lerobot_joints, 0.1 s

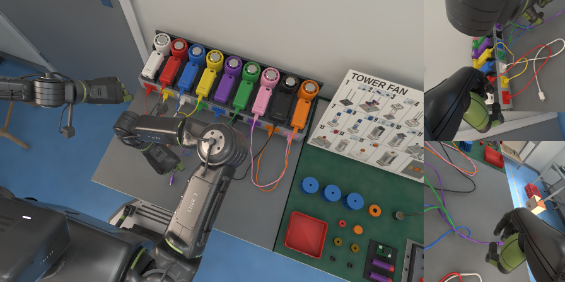R joints 107 7 -115 107 -67 99 28, 342 -84 68, 10 -4 -99, -42 -91 0, 6, tips 18 32 106, 18 62 108, 6 43 74, -10 40 66, -22 39 60. L joints 135 47 -131 127 75 -36 15, 450 132 177, 39 18 -90, -42 91 0, 10, tips 17 -29 107, 18 -65 108, 6 -43 74, -10 -40 66, -22 -39 59. Torso joints 344. Base. Camera 174 -274 951, 30 10 -95, 34 -94 1
{"right_j1.pos": 107.5, "right_j2.pos": 7.2, "right_j3.pos": -115.5, "right_j4.pos": 106.5, "right_j5.pos": -66.8, "right_j6.pos": 98.8, "right_j7.pos": 27.5, "right_grip.pos": 6, "right_thumb_x.pos": 17.7, "right_thumb_y.pos": 32.0, "right_thumb_z.pos": 106.3, "right_index_x.pos": 18.1, "right_index_y.pos": 61.9, "right_index_z.pos": 108.0, "right_middle_x.pos": 6.3, "right_middle_y.pos": 43.1, "right_middle_z.pos": 74.0, "right_ring_x.pos": -10.1, "right_ring_y.pos": 40.1, "right_ring_z.pos": 66.1, "right_little_x.pos": -21.6, "right_little_y.pos": 39.3, "right_little_z.pos": 59.8, "left_j1.pos": 135.5, "left_j2.pos": 47.3, "left_j3.pos": -130.9, "left_j4.pos": 127.5, "left_j5.pos": 75.0, "left_j6.pos": -35.5, "left_j7.pos": 15.2, "left_grip.pos": 11, "left_thumb_x.pos": 17.4, "left_thumb_y.pos": -28.8, "left_thumb_z.pos": 106.6, "left_index_x.pos": 17.7, "left_index_y.pos": -64.6, "left_index_z.pos": 107.8, "left_middle_x.pos": 6.3, "left_middle_y.pos": -43.4, "left_middle_z.pos": 74.1, "left_ring_x.pos": -9.9, "left_ring_y.pos": -40.4, "left_ring_z.pos": 66.3, "left_little_x.pos": -21.7, "left_little_y.pos": -38.9, "left_little_z.pos": 59.5, "t1.pos": 343.6, "forward.pos": 0.0, "left.pos": 0.0, "turn_left.pos": 0.0}

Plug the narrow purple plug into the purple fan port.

{"right_j1.pos": 106.9, "right_j2.pos": 7.1, "right_j3.pos": -115.9, "right_j4.pos": 106.4, "right_j5.pos": -67.4, "right_j6.pos": 98.4, "right_j7.pos": 27.5, "right_grip.pos": 6, "right_thumb_x.pos": 17.7, "right_thumb_y.pos": 31.4, "right_thumb_z.pos": 106.5, "right_index_x.pos": 18.1, "right_index_y.pos": 61.9, "right_index_z.pos": 108.0, "right_middle_x.pos": 6.3, "right_middle_y.pos": 43.2, "right_middle_z.pos": 74.1, "right_ring_x.pos": -10.1, "right_ring_y.pos": 40.2, "right_ring_z.pos": 66.2, "right_little_x.pos": -21.4, "right_little_y.pos": 39.3, "right_little_z.pos": 59.9, "left_j1.pos": 135.4, "left_j2.pos": 47.4, "left_j3.pos": -130.9, "left_j4.pos": 127.5, "left_j5.pos": 75.0, "left_j6.pos": -35.5, "left_j7.pos": 15.2, "left_grip.pos": 11, "left_thumb_x.pos": 17.4, "left_thumb_y.pos": -28.6, "left_thumb_z.pos": 106.7, "left_index_x.pos": 17.6, "left_index_y.pos": -64.6, "left_index_z.pos": 107.9, "left_middle_x.pos": 6.3, "left_middle_y.pos": -43.5, "left_middle_z.pos": 74.3, "left_ring_x.pos": -9.9, "left_ring_y.pos": -40.4, "left_ring_z.pos": 66.3, "left_little_x.pos": -21.5, "left_little_y.pos": -38.9, "left_little_z.pos": 59.6, "t1.pos": 343.6, "forward.pos": 0.1, "left.pos": 0.0, "turn_left.pos": 0.0}
